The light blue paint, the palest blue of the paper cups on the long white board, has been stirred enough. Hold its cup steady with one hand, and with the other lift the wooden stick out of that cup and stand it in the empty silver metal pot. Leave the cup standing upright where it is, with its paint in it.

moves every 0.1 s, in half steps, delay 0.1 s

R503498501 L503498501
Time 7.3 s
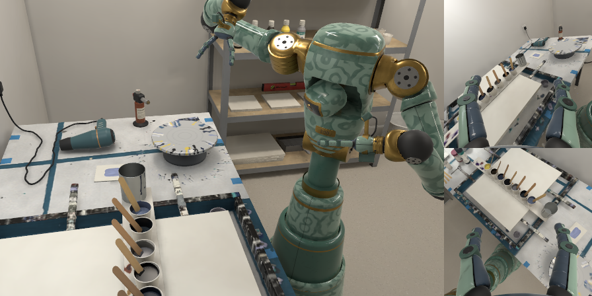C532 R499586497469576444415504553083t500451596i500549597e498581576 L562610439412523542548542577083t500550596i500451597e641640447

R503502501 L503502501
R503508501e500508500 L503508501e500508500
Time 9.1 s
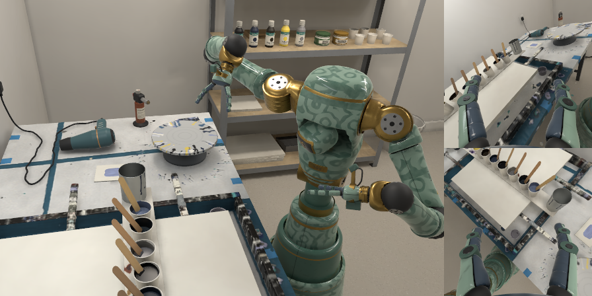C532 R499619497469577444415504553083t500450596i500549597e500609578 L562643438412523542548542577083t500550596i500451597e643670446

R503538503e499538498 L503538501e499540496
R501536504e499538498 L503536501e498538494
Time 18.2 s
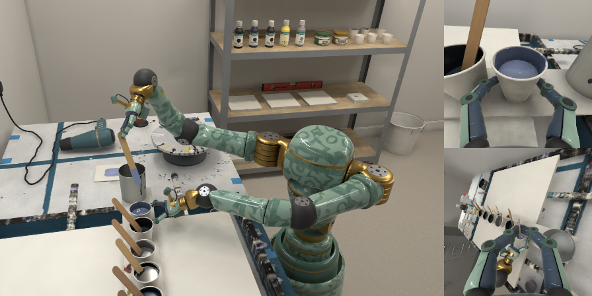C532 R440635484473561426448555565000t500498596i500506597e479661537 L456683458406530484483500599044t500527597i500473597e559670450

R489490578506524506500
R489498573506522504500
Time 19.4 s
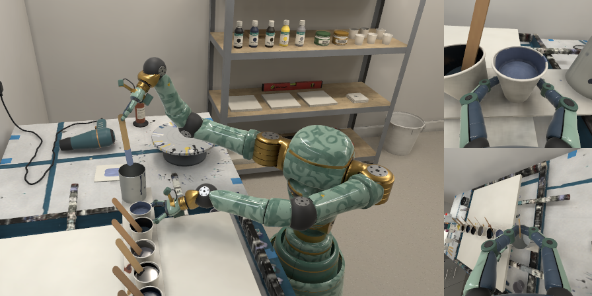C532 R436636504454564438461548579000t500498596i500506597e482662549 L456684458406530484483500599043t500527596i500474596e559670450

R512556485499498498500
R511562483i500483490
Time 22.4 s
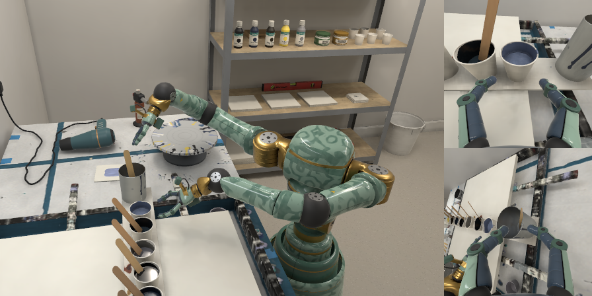C532 R444653505456565437461549578022t500483597i500516597e495662572 L468677460413547485483500599051t500531596i500469597e564661443

R520470527 L549472508504500480500
R518476521 L538480506502500482500
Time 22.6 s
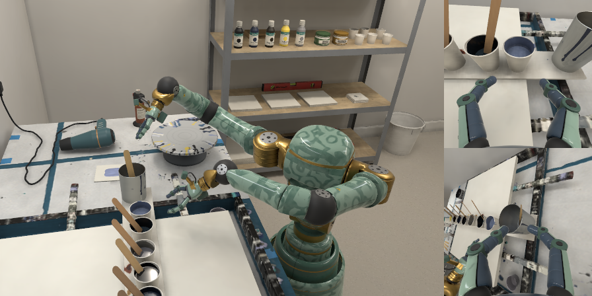C532 R446650508456565437461549578022t500483597i500516597e496661573 L474674461417554486483500599051t500531596i500469597e566657441

R513484514 L525486504
L511492502501500496500
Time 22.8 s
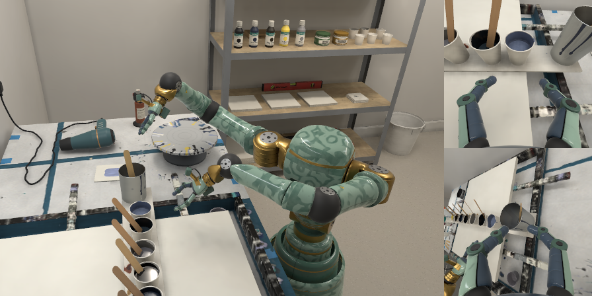C532 R447648510456565437461549578022t500483597i500516597e497661574 L477672462420559486483500599051t500531596i500469597e568654440

hold
hold
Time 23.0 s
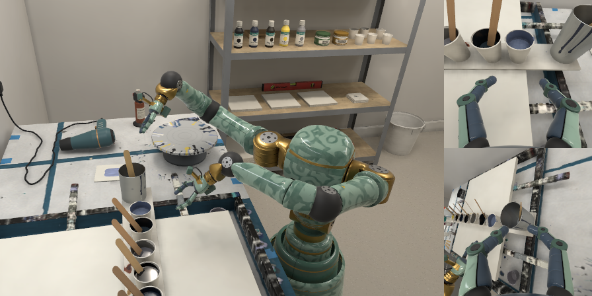C532 R448648510456565437461549578022t500483597i500516597e497661574 L478672462421560486483500599051t500531596i500469597e568653440

hold
hold
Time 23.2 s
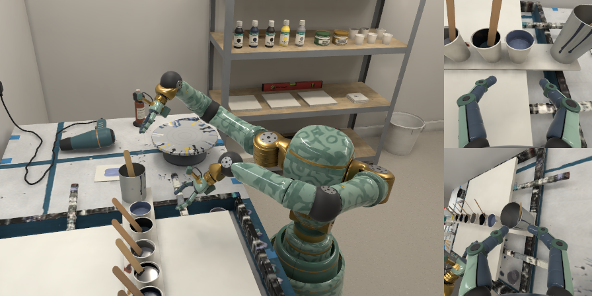C532 R448648510457565437461549578022t500483597i500516597e497661574 L478672462421560486483500599051t500531596i500469597e568653440

hold
R503498501
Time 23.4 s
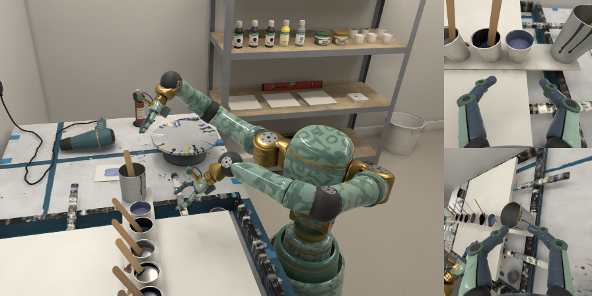C532 R448648510457565437461549578022t500483597i500516597e497661574 L478672462421560486483500599051t500531596i500469597e568653440

hold
hold
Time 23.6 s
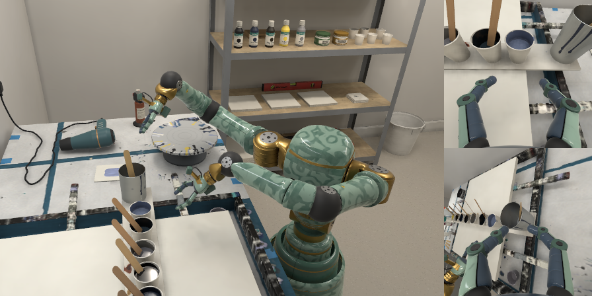C532 R448648510457565437461549578022t500483597i500516597e497661574 L478672462421560486483500599051t500531596i500469597e568653440

hold
hold
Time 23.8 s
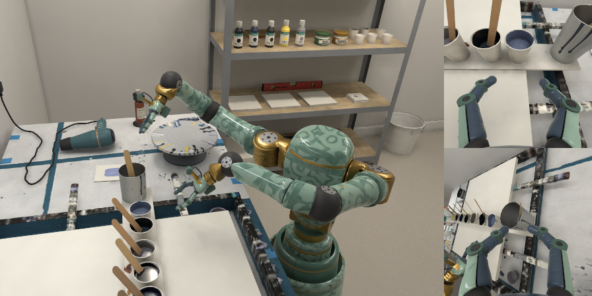C532 R448648510457565437461549578022t500483597i500516597e497661574 L478672462421560486483500599051t500531596i500469597e568653440

hold
hold
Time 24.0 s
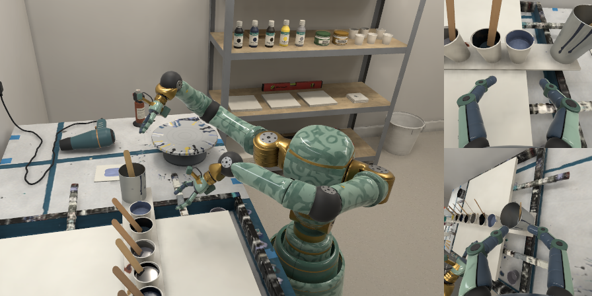C532 R448648510457565437461549578022t500483597i500516597e497661574 L478672462421560486483500599051t500531596i500469597e568653440

hold
hold
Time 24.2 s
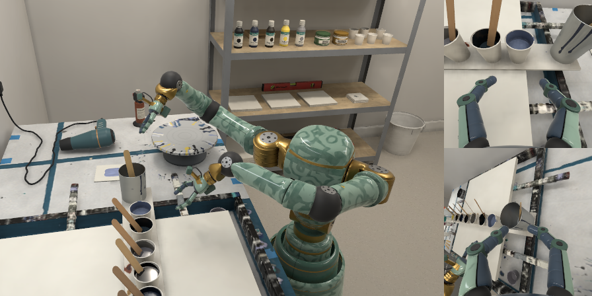C532 R448648510457565437461549578022t500483597i500516597e497661574 L478672462421560486483500599051t500531596i500469597e568653440

hold
hold
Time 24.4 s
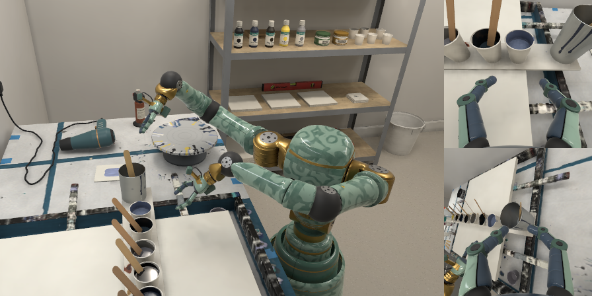C532 R448648510457565437461549578022t500483597i500516597e497661574 L478672462421560486483500599051t500531596i500469597e568653440

done
